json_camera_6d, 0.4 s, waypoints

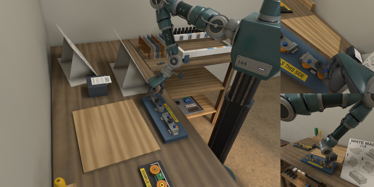R 84 15 1143, -3 79 61, -93 19 -30, 2, tips 18 34 107, 18 57 108, 7 44 67, -10 42 60, -22 40 55. Base. Camera 754, 4 -80 -60
{"arm": {"position": [0.084, 0.015, 1.143], "rotation": [0.359, 0.577, -0.734, -0.933, 0.192, -0.305], "gripper": 0.002, "thumb": [0.018, 0.034, 0.107], "index": [0.018, 0.057, 0.108], "middle": [0.007, 0.044, 0.067], "ring": [-0.010, 0.042, 0.060], "little": [-0.022, 0.040, 0.055]}, "base": [0.000, 0.000, 0.000]}

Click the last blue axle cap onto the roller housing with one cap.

{"arm": {"position": [0.083, 0.019, 1.149], "rotation": [0.358, 0.577, -0.734, -0.933, 0.192, -0.305], "gripper": 0.000, "thumb": [0.018, 0.036, 0.106], "index": [0.019, 0.054, 0.106], "middle": [0.007, 0.044, 0.067], "ring": [-0.011, 0.042, 0.059], "little": [-0.022, 0.041, 0.053]}, "base": [0.000, 0.000, 0.000]}
